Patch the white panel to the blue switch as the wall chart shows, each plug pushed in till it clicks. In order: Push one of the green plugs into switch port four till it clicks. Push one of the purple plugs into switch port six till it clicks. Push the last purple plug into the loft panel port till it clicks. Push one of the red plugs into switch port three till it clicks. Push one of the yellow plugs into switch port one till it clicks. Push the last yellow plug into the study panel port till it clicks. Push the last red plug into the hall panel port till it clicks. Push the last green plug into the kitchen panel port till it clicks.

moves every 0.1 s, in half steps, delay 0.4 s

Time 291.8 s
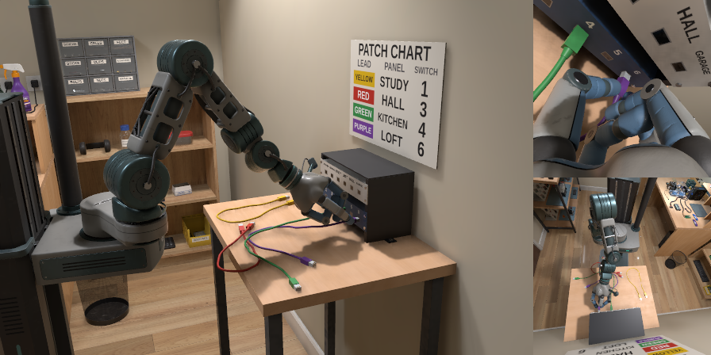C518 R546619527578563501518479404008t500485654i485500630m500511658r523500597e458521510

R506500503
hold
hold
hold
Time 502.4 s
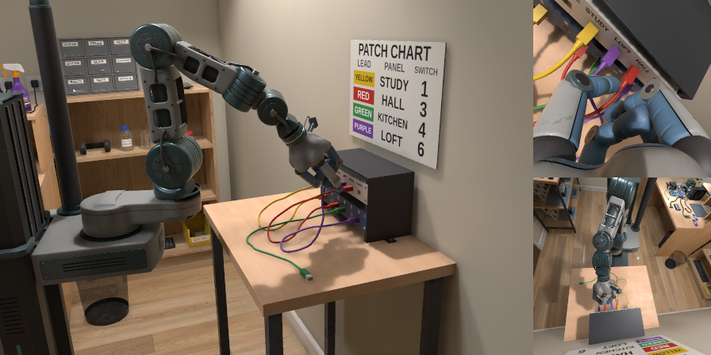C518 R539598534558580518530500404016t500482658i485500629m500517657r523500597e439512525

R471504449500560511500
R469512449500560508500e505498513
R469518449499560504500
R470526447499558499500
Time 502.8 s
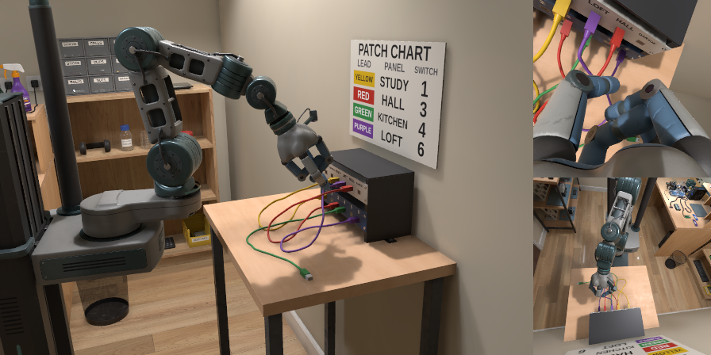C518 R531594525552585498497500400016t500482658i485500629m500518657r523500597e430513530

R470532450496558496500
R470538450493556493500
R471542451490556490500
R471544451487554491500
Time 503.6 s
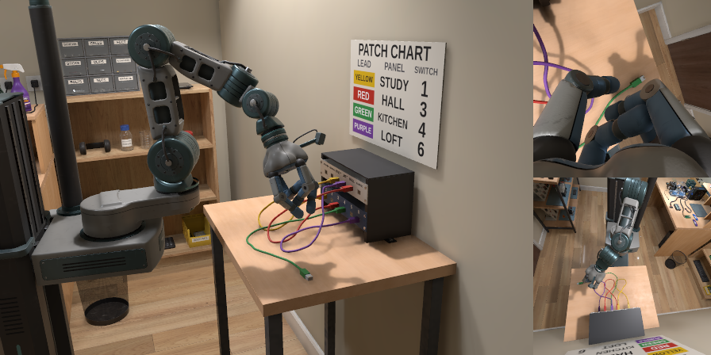C518 R518604502534585460423500436016t500482658i485500629m500518657r523500597e436512537

R498534496e533510512
Re513506504
hold
hold
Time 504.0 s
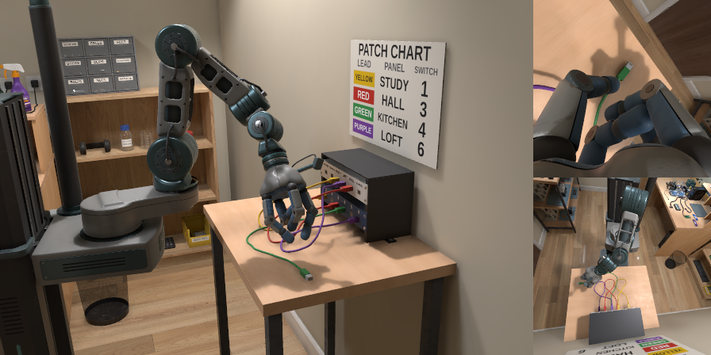C518 R514617494523581446409499460016t500482658i485500629m500518657r523500597e454513541

hold
R507514487493500496500
R510526474484500493500
R513536468480500492500e563528512
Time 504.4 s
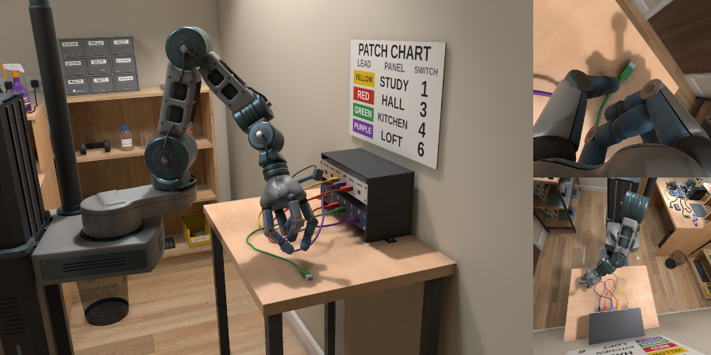C518 R514620493523581446408500460016t500482658i485500629m500518657r523500597e455514541

R512534470481500491500e560534515
R506530479487500493500e544530508
R505524489
R503514494
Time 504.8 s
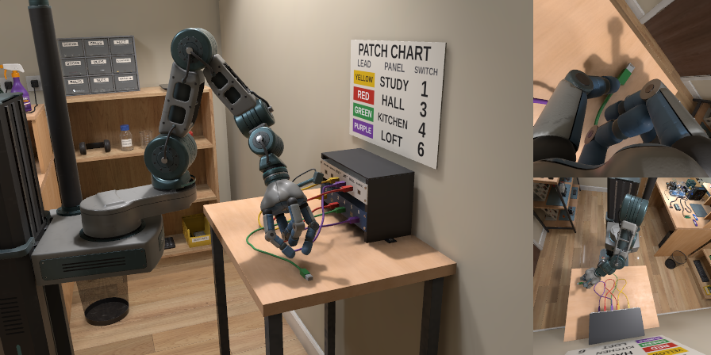C518 R515623491525578442408500460016t500482658i485500629m500518657r523500597e460516541

hold
hold
Rt500504500m500496501
hold
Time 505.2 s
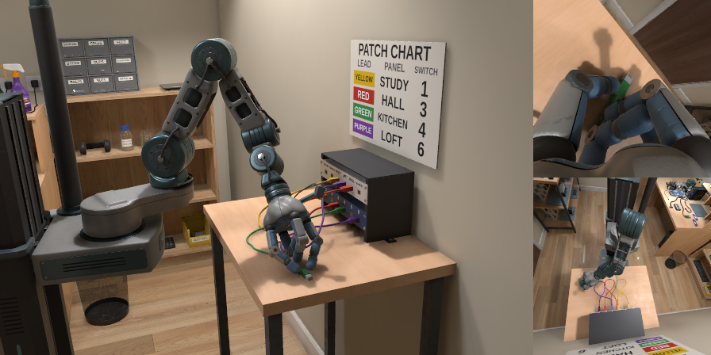C518 R517629486528571435408499460016t500482658i485500629m500518657r523500597e470522543

Rm500497500
Rm500498500
Rt500502499m500496498
Rt500503499m500495498
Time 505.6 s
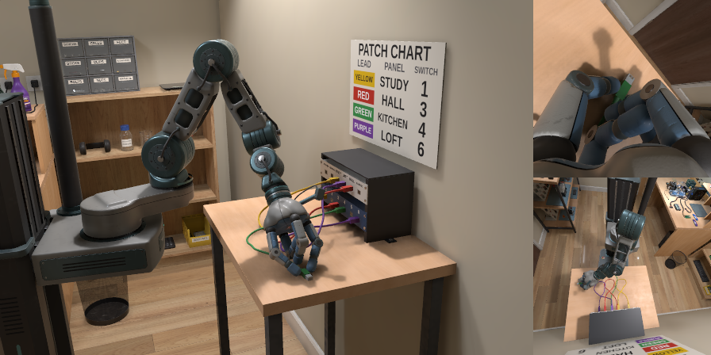C518 R517630486528571435408500460013t500484658i485500629m500516658r523500597e471522543

Rt500504499m500494497
Rt500504498m500494496
Rt500505498m500493496
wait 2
R505496486
R513492471e497502486
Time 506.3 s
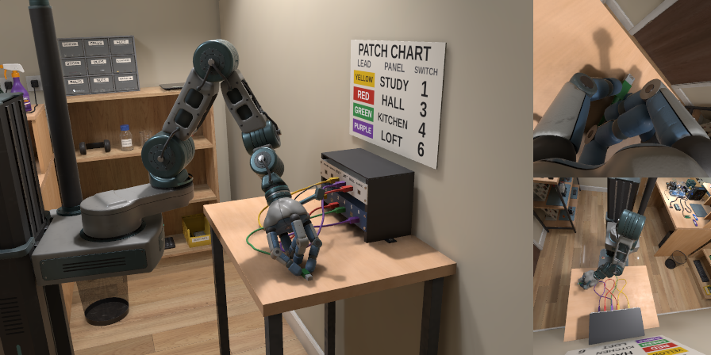C518 R517630486528571435408500460009t500486658i485500629m500514658r523500597e471522543

R518494457
R520498455
R522500453
R524500451
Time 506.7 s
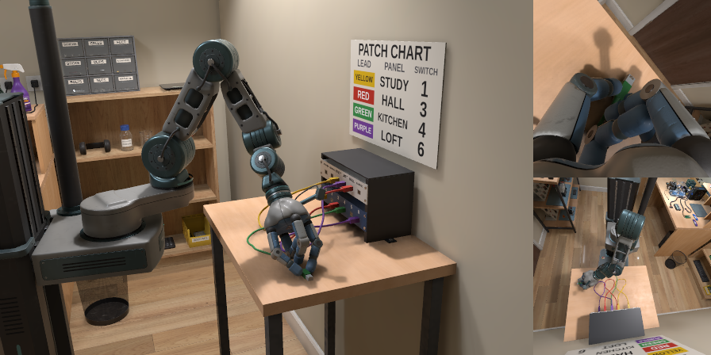C518 R518629484528571435408500460009t500487658i485500629m500514657r523500597e471522542

R522498453
R520500453
R517504461
R512508473
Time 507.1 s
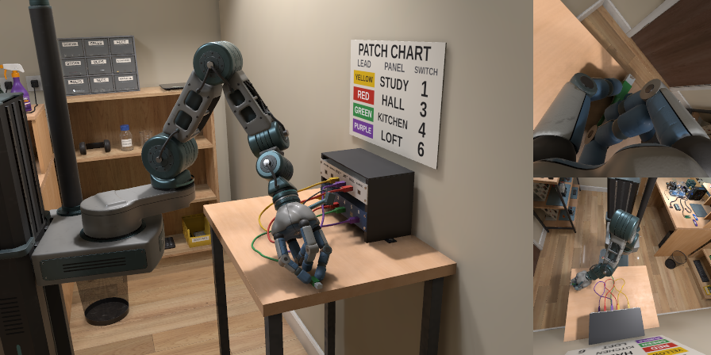C518 R522629474528571435408499460009t500487658i485500629m500514657r523500597e472523536

R507506487
hold
hold
hold
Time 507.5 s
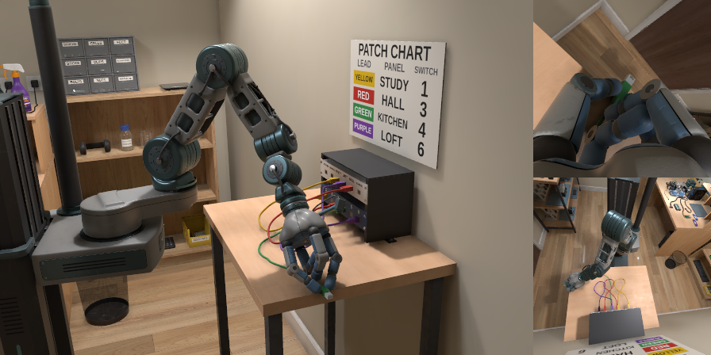C518 R526630465528571435408499460009t500487658i485500629m500514657r523500597e476525528

R499500499t500492500m500504500
Rt500489500m500506500
Rt500487499m500507500
Rt500497500m500503501
Rt500504500m500499500
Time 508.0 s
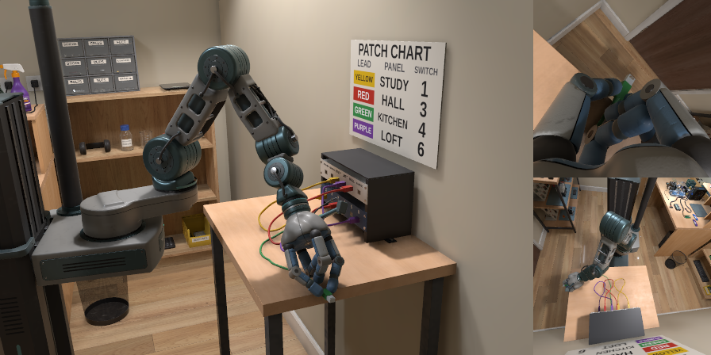C518 R526630464528571435408500460009t500486658i485500629m500514657r523500597e476525528

Rt500507500
Rt500505500
hold
hold
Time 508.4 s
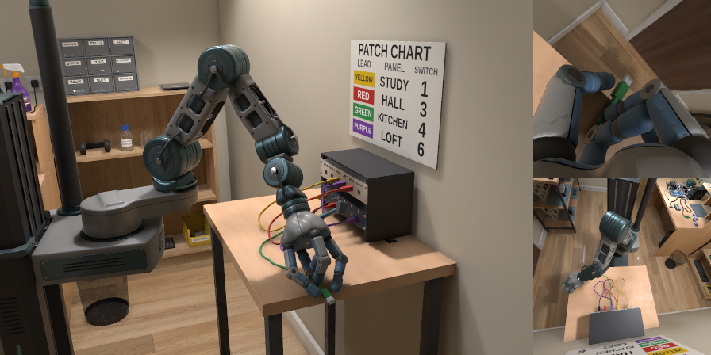C518 R526630464528571435408500460026t500476657i485500629m500520658r523500597e476525528

hold
R501500499516502498500
R500500497531506499500
R500500494537506499500
R501502496531504499500
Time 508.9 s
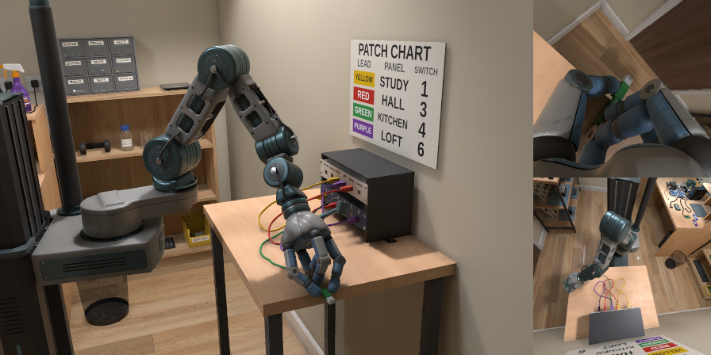C518 R526630464528571435408500460018t500482658i485500629m500518657r523500597e476525528

R501504499
R501502499507500498500
R499502501
hold
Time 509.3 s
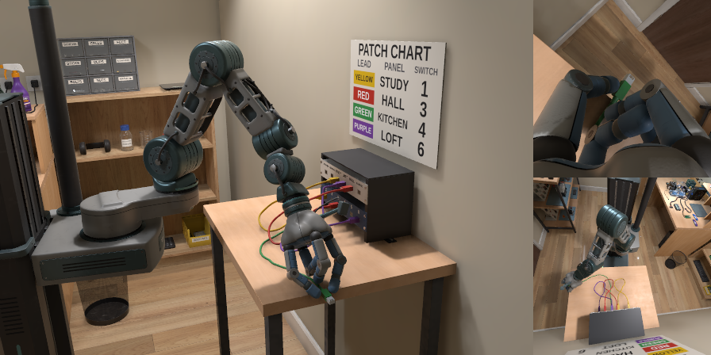C518 R526630464527580447407507464017t500482658i485500629m500518657r523500597e472522523

hold
hold
Rt500506500m500493500
hold
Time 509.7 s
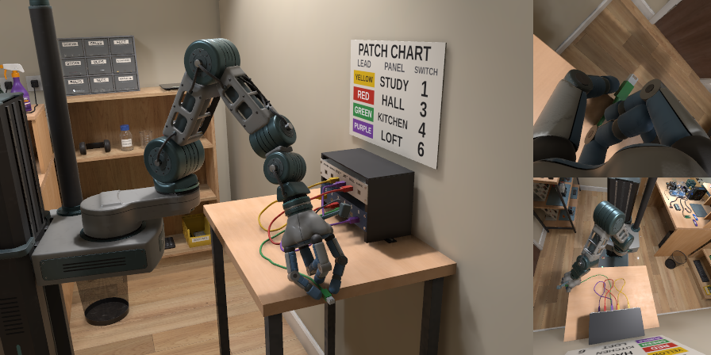C518 R526631464527584453407511465017t500482658i485500629m500518657r523500597e471521520

Rt500505500
Rt500505499m500494499
Rt500507498m500492498
Rt500509497m500489497
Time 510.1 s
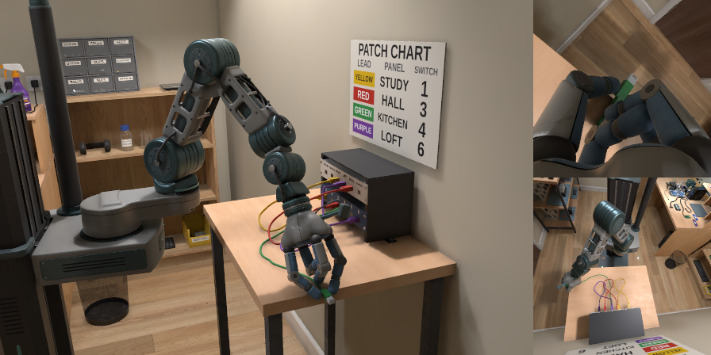C518 R526631464527584453407511465012t500485658i485500629m500516658r523500597e471521520

Rt500511496m500486495
Rt500511494m500484492
Rt500512492
hold
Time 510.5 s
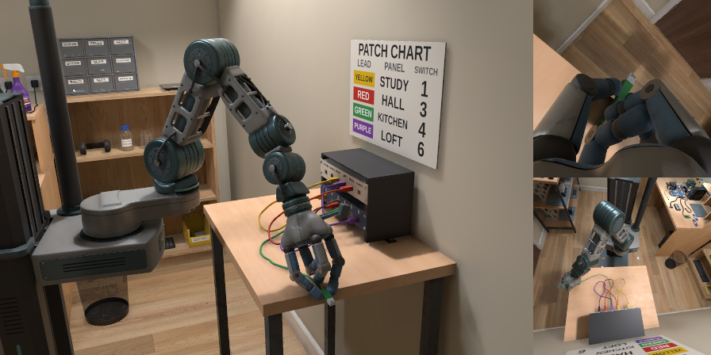C518 R526631464527584453407511465009t500487659i485500629m500515659r523500597e471521520

hold
hold
Rt500492500m500510500
Rt500486500
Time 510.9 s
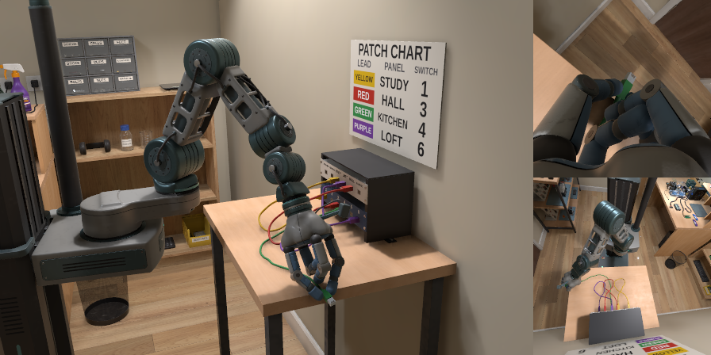C518 R526631464527584453407511465008t500489657i485500629m500515660r523500597e471521520

Rt500484499m500510500
Rt500493501m500502498
Rt500503501m500496498
Rt500507501m500494498
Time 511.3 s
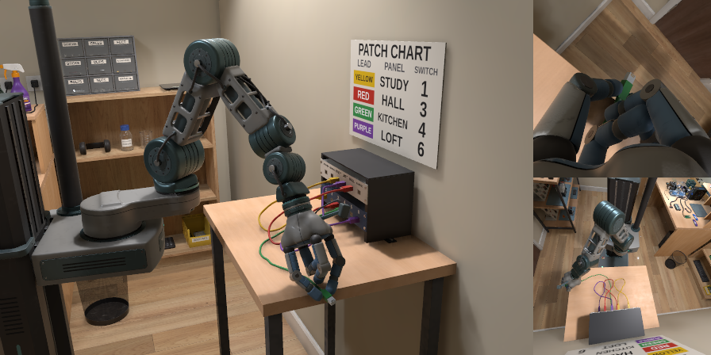C518 R526631464527584453407511465013t500486656i485500629m500518660r523500597e471521520

Rt500506500m500495499
hold
hold
hold
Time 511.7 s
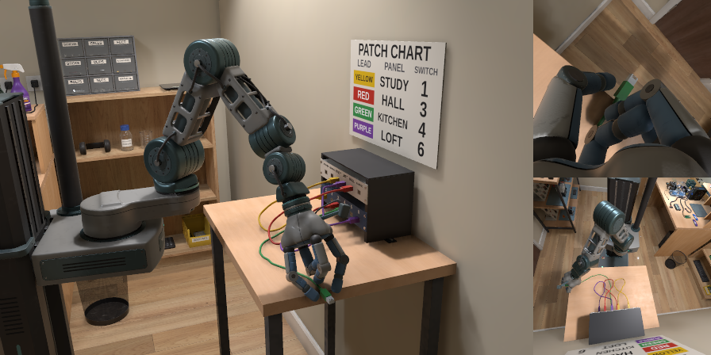C518 R526631464527584453407511465026t500477658i485500629m500522659r523500597e471521520

R501502499501498501500
hold
R499504499501498501500
hold
hold
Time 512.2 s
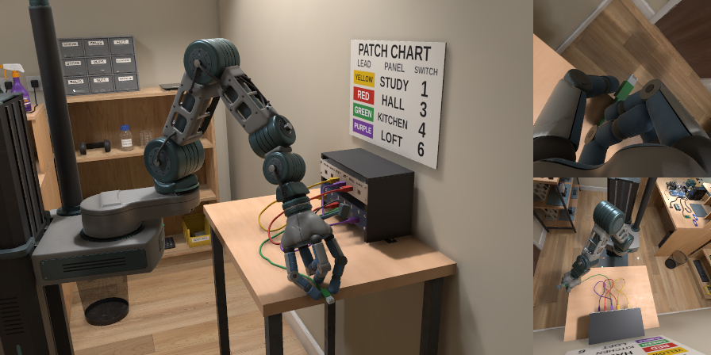C518 R526631464527584453407511465017t500482657i485500629m500518658r523500597e471521520

hold
Rt500507500m500494500
hold
hold
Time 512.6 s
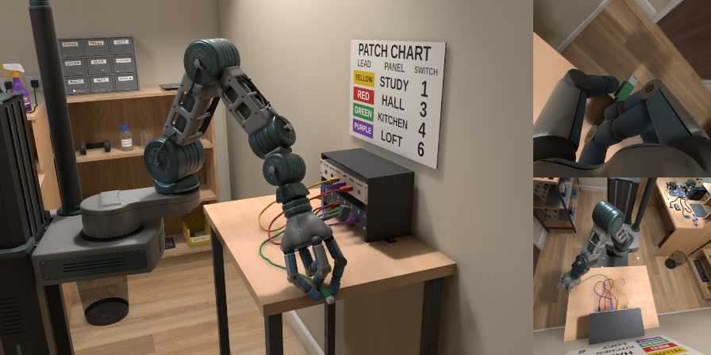C518 R526632464527585455407510464017t500482657i485500629m500518658r523500597e471521520

Rt500504500m500494499
Rt500506499m500490497
Rt500508497m500487495
Rt500509496m500485493
Rt500510494m500483491
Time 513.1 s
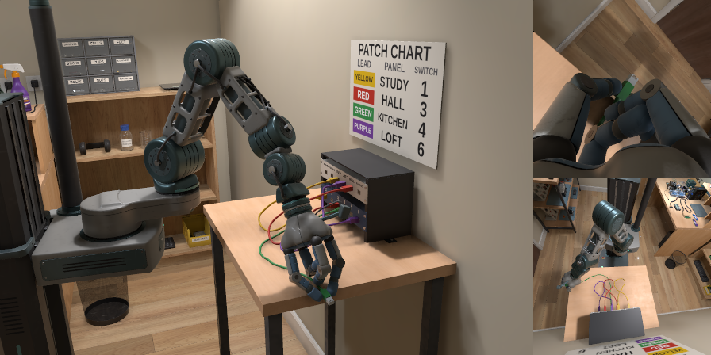C518 R526632464527585455407510464010t500486658i485500629m500515659r523500597e471521520

Rt500511492
hold
hold
hold
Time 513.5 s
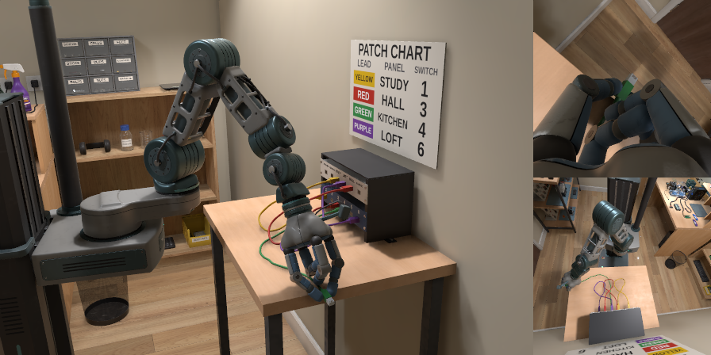C518 R526631464527585455407510464008t500487659i485500629m500514660r523500597e471521520

hold
R500482500500494500500
R499464504500486500500
R492454517499474501500
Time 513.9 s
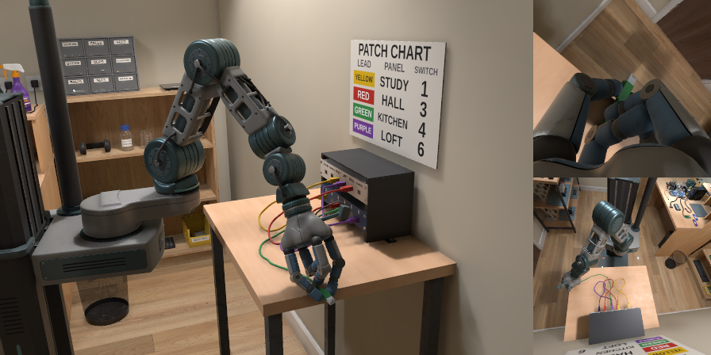C518 R526632464527585455407510464008t500488657i485500629m500514659r523500597e471521520

R484454534494466503500
R482456549490458502500
R482460557489454500500
R479462560489454500500
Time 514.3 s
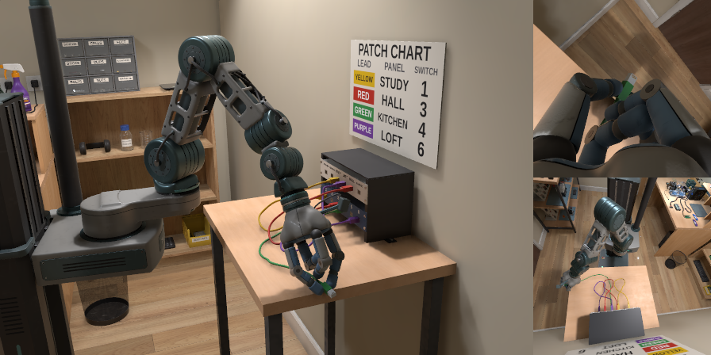C518 R526626466531585457412510454008t500488657i485500629m500514659r523500597e465518521

R479462563489454500500e434488553
R480464569489452500500e437492562
R480464571489452498500e438496563
R478464573489452498500e438500563
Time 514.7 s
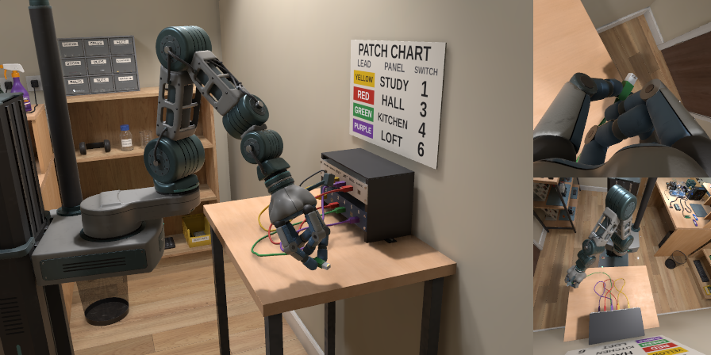C518 R523618475542582461427505432008t500488657i485500629m500514659r523500597e455514527

R478464576490454496500e444500563
R480466580491454497500e452502560
R483468580493456496500e459502552
R484470578494458495500e462502547
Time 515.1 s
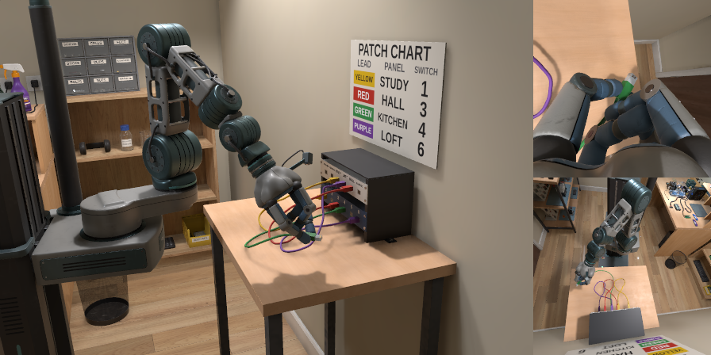C518 R518609492556578473459498409008t500488657i485500629m500514659r523500597e438512543

R484474581494460495500e462500538
R489478582496464496500e460498531
R487478584496468496500e458498524
R491482580496474496500e457498520
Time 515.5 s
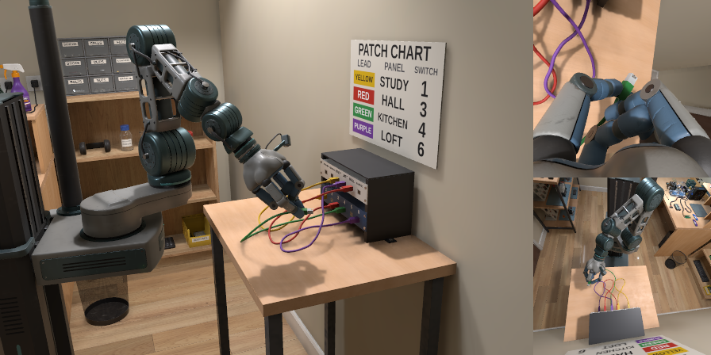C518 R515603507564575485485493401008t500488657i485500629m500514659r523500597e430512553

R494486582497476497500e457498514
R494486585497480497500e457500511
R496488584499482499500e458500507
R500492582499484499500e463500501
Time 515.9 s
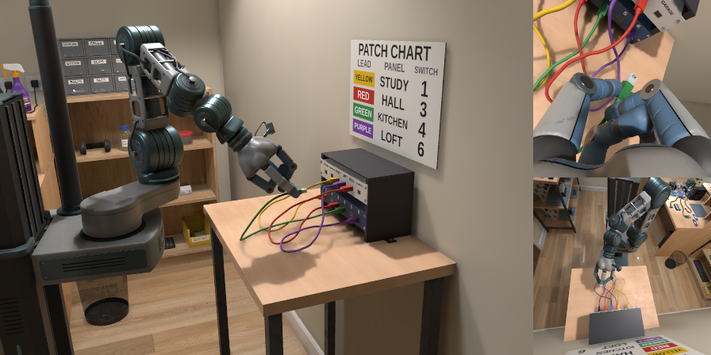C518 R513598525569573499510489401008t500488657i485500629m500514659r523500597e422512560

R503494582499486499500
R510498580499490501500
R518504574
R526512568499500504500
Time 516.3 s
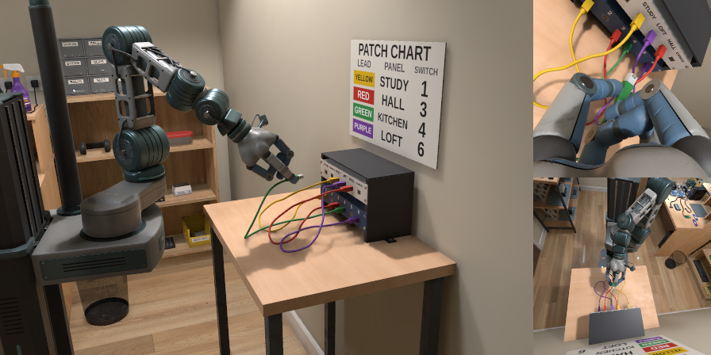C518 R512595543569572508524487404008t500488657i485500629m500514659r523500597e413512563

R532514563499504504500
R534516554499506504500
R537518545500506506500
R537518534499506507500
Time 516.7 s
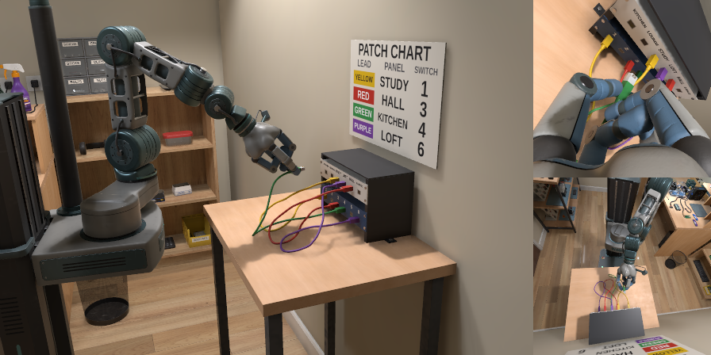C518 R516596561568573511530486406008t500488657i485500629m500514660r523500597e411512562

R535518521499504507500
R532514513497502506500
R527512509499500504500
R517508505
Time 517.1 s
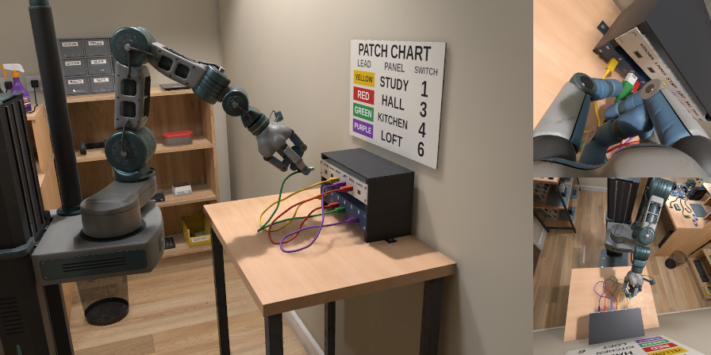C518 R523599570565575508527487405008t500488657i485500629m500514660r523500597e417513563

R506502503
R500498500500500500500
hold
hold
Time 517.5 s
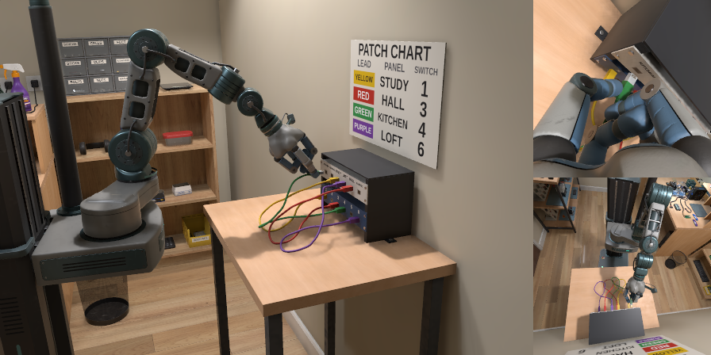C518 R529602572562578506526487404008t500488657i485500629m500514660r523500597e426514564

R503500500499502501500
R506500500497504500500
R507500501497504500500
hold
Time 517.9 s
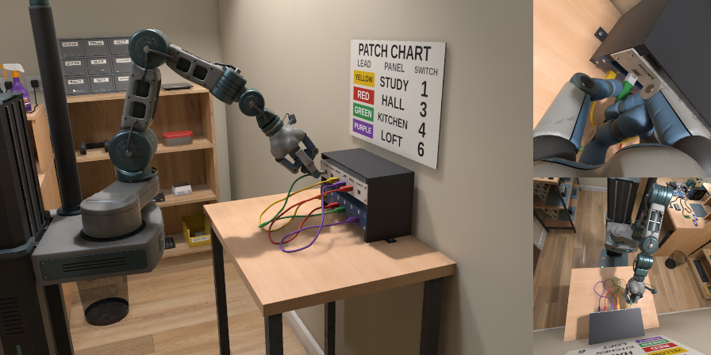C518 R529602573562578506526487404008t500488657i485500629m500514660r523500597e427515564

R503498500
R503500500
hold
hold
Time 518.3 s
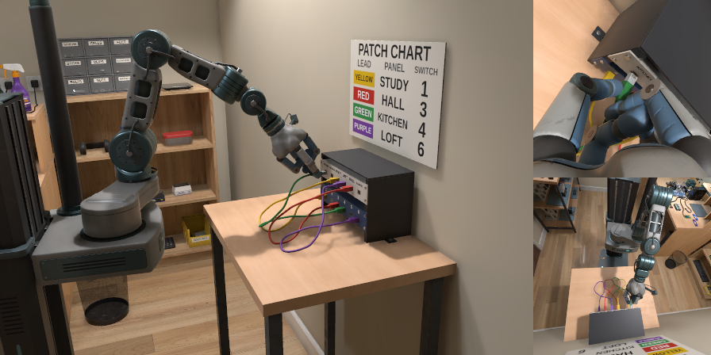C518 R530602573562578503524485404008t500488657i485500629m500514660r523500597e428515565

hold
R496500499
R493500499
hold
R501498501
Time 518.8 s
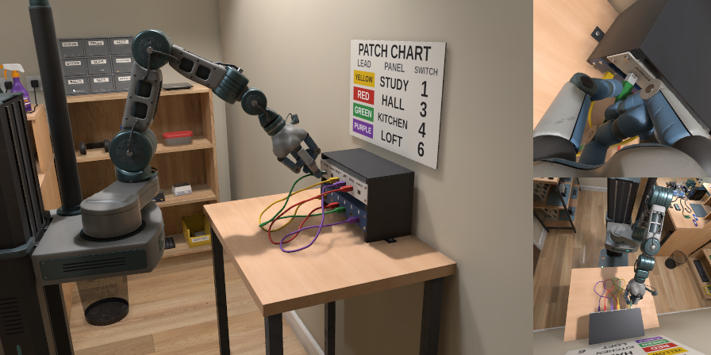C518 R531602573562578503524485404008t500488657i485500629m500514660r523500597e428515565

R504500501
hold
hold
hold
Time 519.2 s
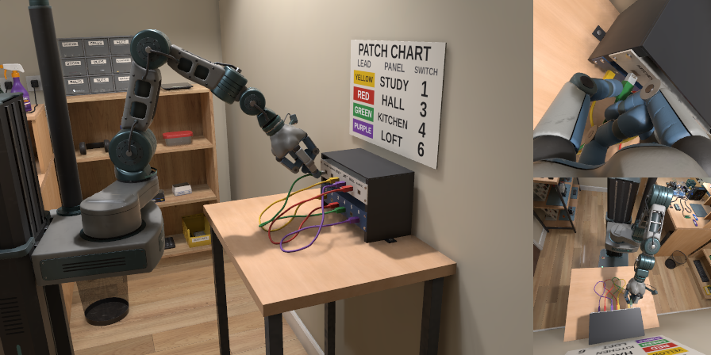C518 R530602573562578503524485404008t500488657i485500629m500514660r523500597e427515565

R499498499
R497498497
R499498499
R504498501
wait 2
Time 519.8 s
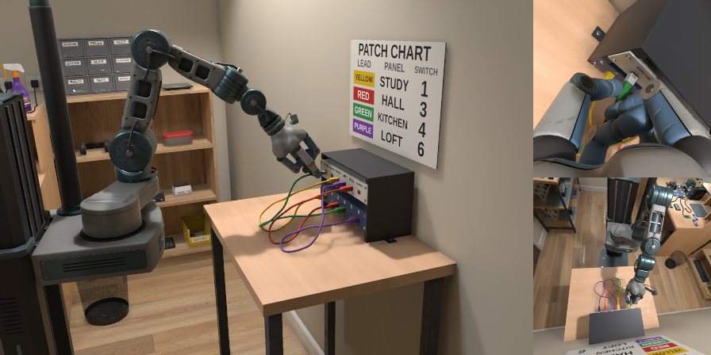C518 R530602573562578503524485404008t500488657i485500629m500514660r523500597e428515565

hold
R497500497
R494502497
R497500500
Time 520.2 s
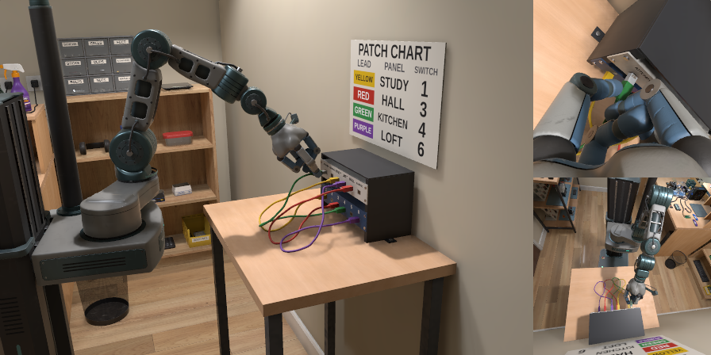C518 R531602573562578503524485404008t500488657i485500629m500514660r523500597e428515565

R504500501
hold
hold
hold
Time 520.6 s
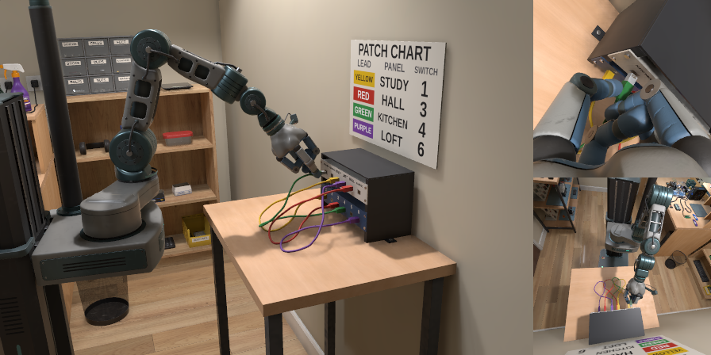C518 R530602572562578503524485404008t500488657i485500629m500514660r523500597e427515565

R501500501
R503500503
R506500503
R504500501
R504500501
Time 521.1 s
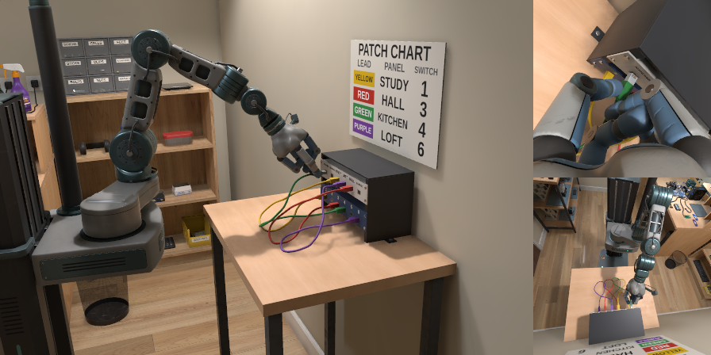C518 R531602573562578503524485404008t500488657i485500629m500514660r523500597e428515565

R506498503
hold
R504500501
hold
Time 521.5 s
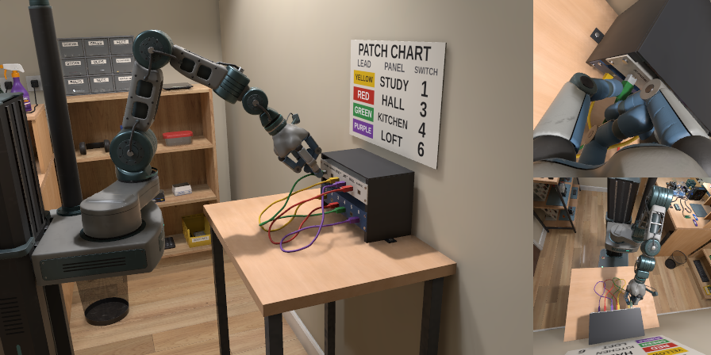C518 R531602573562578503524485404008t500488657i485500629m500514660r523500597e429515565

hold
hold
hold
hold
